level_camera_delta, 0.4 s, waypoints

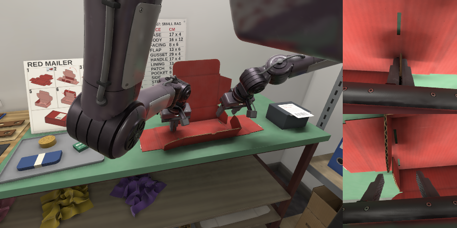R 228 361 672, -15 83 53, -96 0 -27, 62. L 6 417 642, -8 93 35, -97 0 -23, 3. Base. Camera 434, 0 48 88, 100 0 0

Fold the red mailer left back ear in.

R509544486502500501500 L499512499498500500497 B500500500
